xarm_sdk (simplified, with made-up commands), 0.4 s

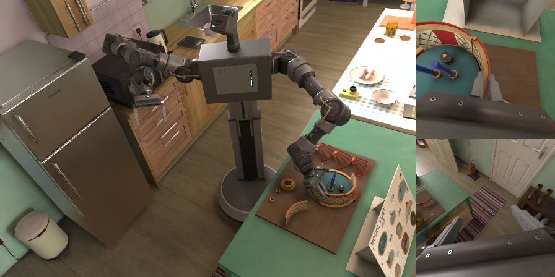R 445 -385 537, 76 14 -64, 35 -91 21, 110. L 545 380 104, 36 49 -80, 81 -58 1, 10. Base. Camera 1461 110 1437, -69 -17 -70, -9 98 -15
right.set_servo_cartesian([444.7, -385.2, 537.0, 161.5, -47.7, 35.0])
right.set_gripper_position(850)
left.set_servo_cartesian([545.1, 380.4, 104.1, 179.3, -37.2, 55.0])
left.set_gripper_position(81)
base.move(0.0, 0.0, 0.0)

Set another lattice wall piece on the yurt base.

right.set_servo_cartesian([444.8, -385.2, 537.0, 161.4, -47.7, 35.0])
left.set_servo_cartesian([544.3, 381.3, 93.9, 179.0, -37.0, 55.1])
left.set_gripper_position(0)
base.move(-0.1, 0.0, 0.0)
